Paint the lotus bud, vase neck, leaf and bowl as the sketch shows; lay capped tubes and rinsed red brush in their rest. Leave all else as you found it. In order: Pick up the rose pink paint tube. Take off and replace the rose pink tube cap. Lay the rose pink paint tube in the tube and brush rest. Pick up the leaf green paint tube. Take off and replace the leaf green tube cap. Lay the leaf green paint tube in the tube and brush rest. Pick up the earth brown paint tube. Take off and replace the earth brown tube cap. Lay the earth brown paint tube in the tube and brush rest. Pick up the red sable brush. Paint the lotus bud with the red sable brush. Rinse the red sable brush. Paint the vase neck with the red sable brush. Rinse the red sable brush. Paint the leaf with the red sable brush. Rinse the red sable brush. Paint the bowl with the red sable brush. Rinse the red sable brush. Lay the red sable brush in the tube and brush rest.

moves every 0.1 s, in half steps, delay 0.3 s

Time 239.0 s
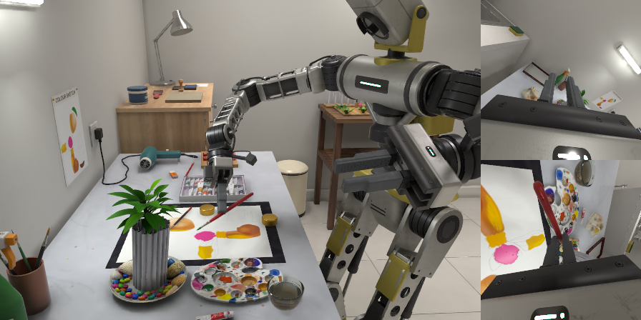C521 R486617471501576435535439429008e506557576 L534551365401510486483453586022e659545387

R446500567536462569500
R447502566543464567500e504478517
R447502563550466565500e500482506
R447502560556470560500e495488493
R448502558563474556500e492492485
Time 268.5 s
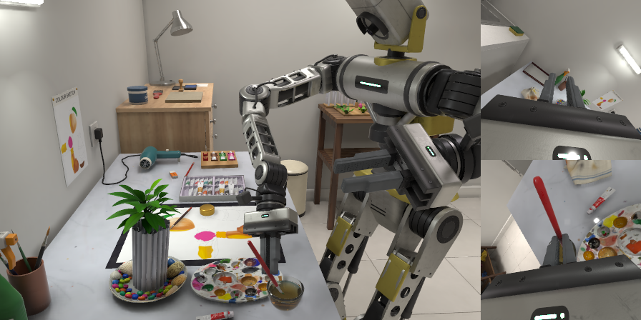C521 R516627414496573432415533541008e512557516 L534551365402510486483453586022e659545387

R493500523
R476500513
R477500493
R485500477
R507500477
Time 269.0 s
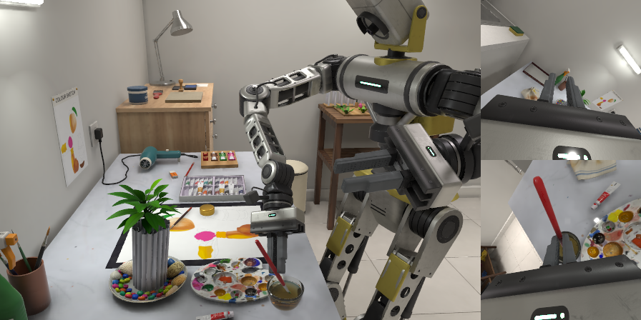C521 R519626417496573432415534541008e510556519 L534551365401510486483453586022e659545387

R524500487
R523500507
R515500523
R493500523
R477500515
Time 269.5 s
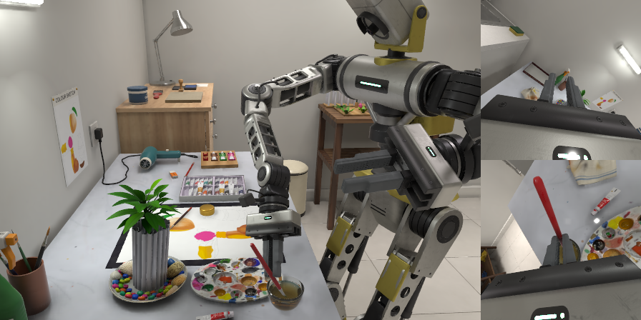C521 R520626413496573432415533541008e512556516 L534551365402510486483453586022e659545387

R477500493
R485500477
R507500477
R523500485
R523500507
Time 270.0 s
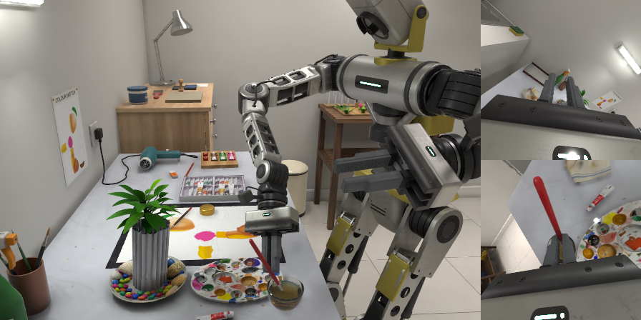C521 R516626416496573432415534541008e511555517 L534551365402510486483453586022e659545387

R515500523
R493500523
R479500516
R486500498
R500496484
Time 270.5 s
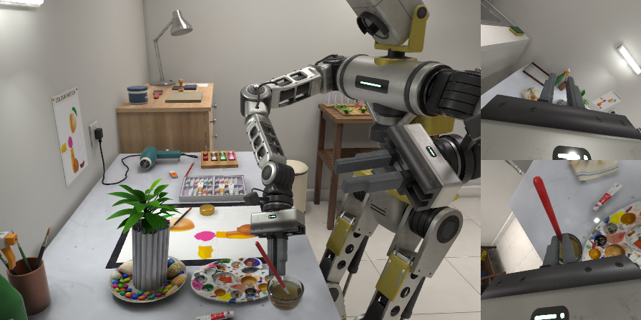C521 R520627416496573432415533541008e510556519 L534551365401510486483453586022e659545387

R506478487
R504458495
R500450500
R500454500
R500472500
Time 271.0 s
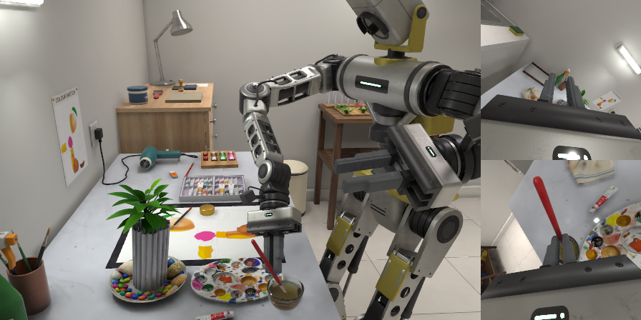C521 R518623415496573432415533541008e510552518 L534551365402510486483453586022e659545387

hold
hold
hold
R485486506500498506500
R466474513501498511500e491468511
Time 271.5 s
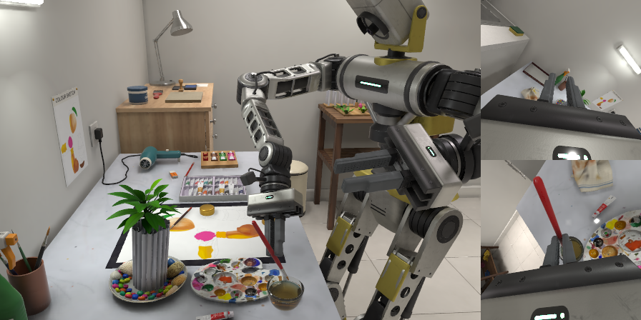C521 R518615415496573432415534541008e509548519 L534551365402510486483453586022e659545387

R436478530503498521500
R413492547504496529500
R404508558503494534500
R411522559506496534500
R439530545505498525500
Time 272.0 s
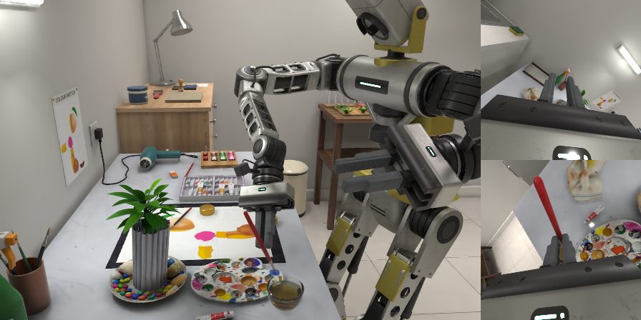C521 R508611420488573433411522540008e506542524 L534551365402510486483453586022e659545387

R467530527503498515500
R487520512
hold
hold
hold
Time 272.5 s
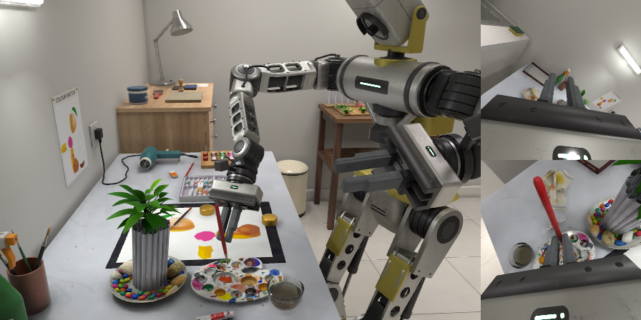C521 R491618432474571435407500537008e503545532 L534551365402510486483453586022e659545387

hold
hold
hold
hold
R498524496
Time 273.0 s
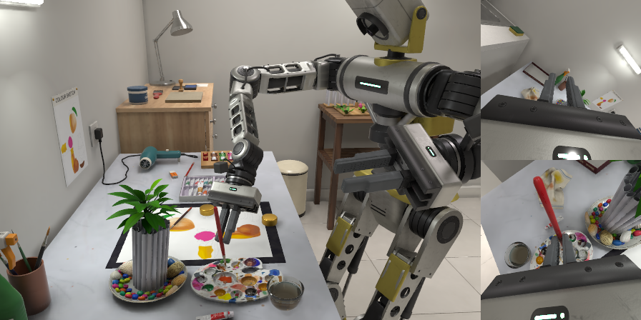C521 R491618432474571435407500537008e503545532 L534551365402510486483453586022e659545387

R497546495
R498548496
R498536499
R500520500
R498506499
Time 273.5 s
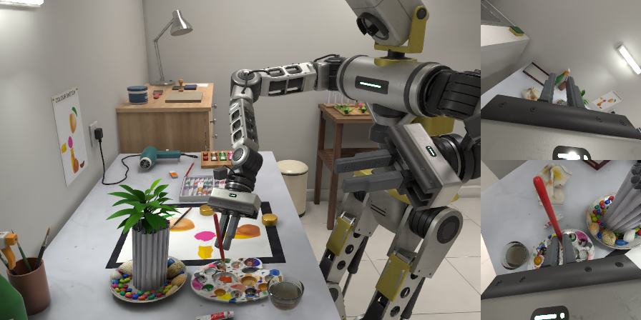C521 R490624431474571435407500537008e504551530 L534551365402510486483453586022e659545387

hold
R501498498
R503498500
R503500503
R499500504
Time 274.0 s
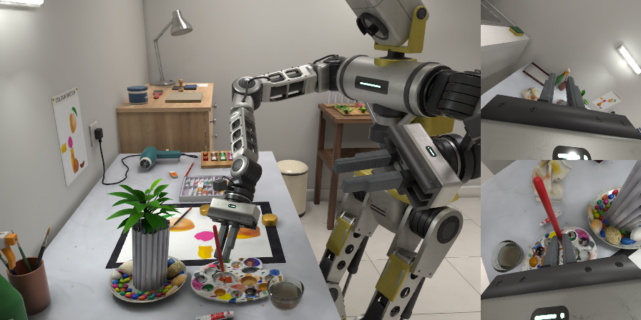C521 R490628431474571435407500537008e505553529 L534551365402510486483453586022e659545387

R497500503
hold
R500496497
R500476497
R503458500500502497500
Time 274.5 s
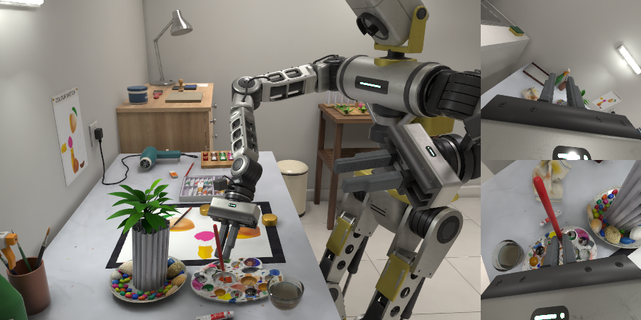C521 R490628431474571435407500537008e505553530 L534551365402510486483453586022e659545387

R512458507497514482500
R522468514495526462500
R529480522494538445500
R532490530493548434500
R534496534495552431500e493506536
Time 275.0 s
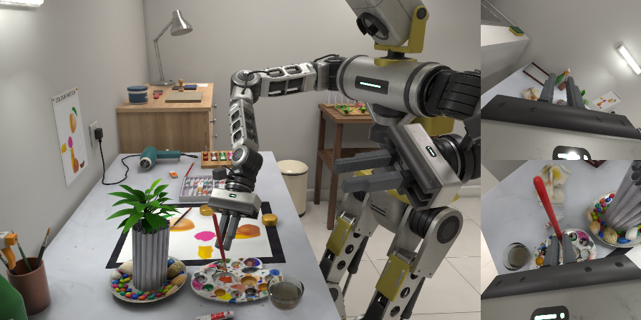C521 R492620432476573435411510544008e503547533 L534551365401510486483453586022e659545387

R532498537498552431500
R529498540503554432500
R528502542505554431500
R526502543508554434500
R524502546510556435500
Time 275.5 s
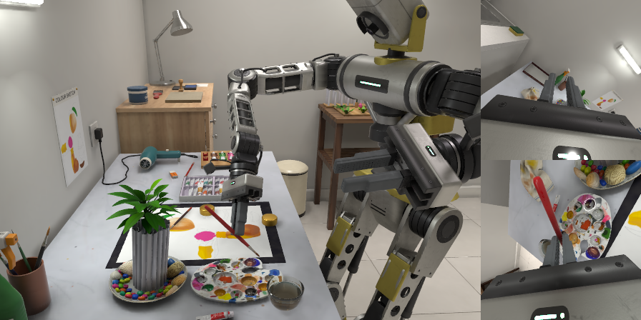C521 R501617441495579439462555575008e501549543 L534551365401510486483453586022e659545387

R524502549513556435500
R523502551516556435500
R522504552520554436500e502504538
R517504554522554437500
R516502555526554438500
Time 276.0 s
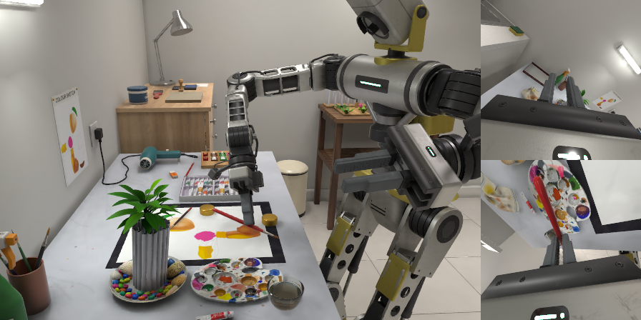C521 R508618454516582444540546579008e501553555 L534551365401510486483453586022e659545387

R516502558529554438500
R517504561533552439500
R514504564535552440500
R511504564537550440500
R511504567540548440500
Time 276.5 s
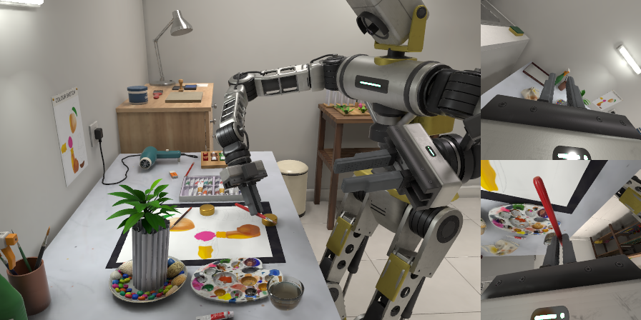C521 R513618470537578450588489547008e503554566 L534551365401510486483453586022e659545387

R510504569543548442500e509494533
R508504572548546443500e507486529
R505504575550544443500
R504504576552542444500
R504504579553538446500
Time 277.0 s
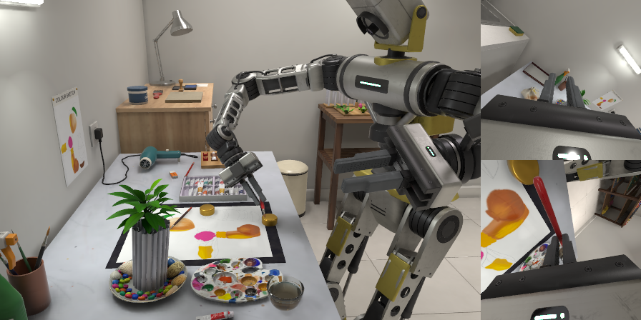C521 R516619488557569456573433489008e505553576 L534551365401510486483453586022e659545387

R501504582556536445500
R499506585558532447500
R497506584557528451500
R496508567546520461500
R497508547530512473500
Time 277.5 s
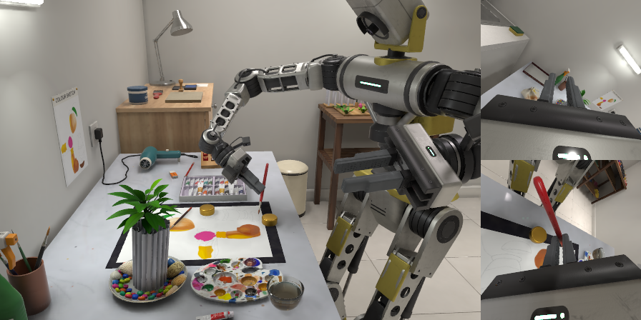C521 R516620511575555463518429432008e508552583 L534551365401510486483453586022e659545387

R499506523516506487500
R499502507
R500500500
hold
R498502496
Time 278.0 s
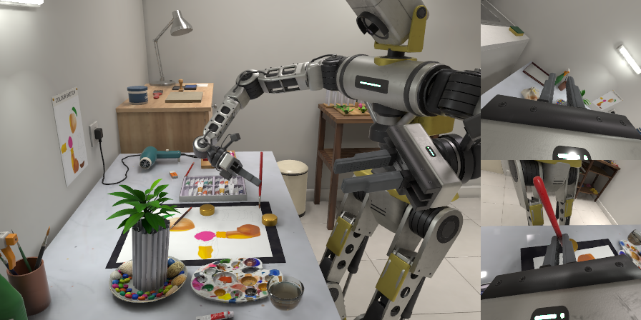C521 R516622524583544467490453412008e509554584 L534551365402510486483453586022e659545387

R490506487
R482512477
R485524480
R495534491
R498532499
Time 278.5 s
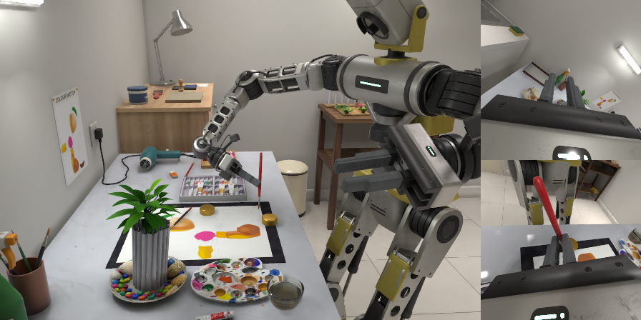C521 R514623522583544467491453412008e507555581 L534551365402510486483453586022e659545387

R499524502
R500512500
hold
hold
hold
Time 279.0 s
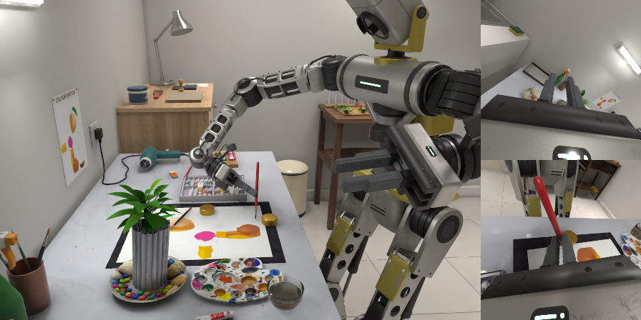C521 R513630520584544467491452413008e507559577 L534551365402510486483453586022e659545387

R501502498
R501502490e495494491
R500502484
R502502494
R502502510
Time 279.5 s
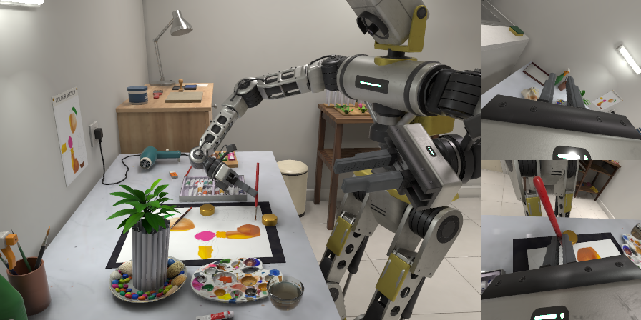C521 R513630520584544467491452413008e507559576 L534551365402510486483453586022e659545387

R504502527
R505500538
R505500541
R503500539
R503500531
